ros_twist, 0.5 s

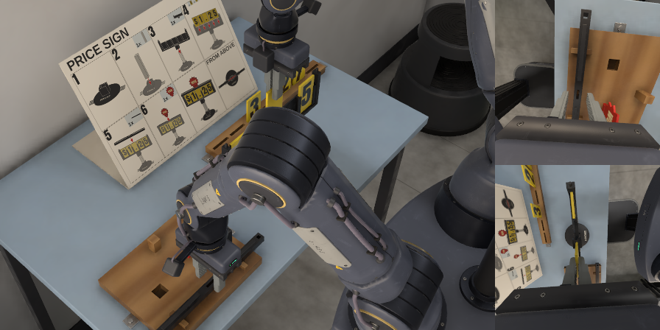R 449 4 273, 0 0 -100, -100 -1 0, 4. L 359 283 67, 0 0 -100, 100 0 0, 34. Base. Camera -99 715 1086, 43 -50 -75, -76 -65 0

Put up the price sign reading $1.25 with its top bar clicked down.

right_twist: {linear: {x: 0.000, y: -0.001, z: -0.087}, angular: {x: 0.00, y: 0.00, z: 0.00}}
right_gripper: {position: 0.000}
left_twist: {linear: {x: 0.000, y: 0.000, z: 0.000}, angular: {x: 0.00, y: 0.00, z: 0.00}}
left_gripper: {position: 0.034}
cmd_vel: {linear: {x: 0.000, y: 0.000}, angular: {z: 0.000}}
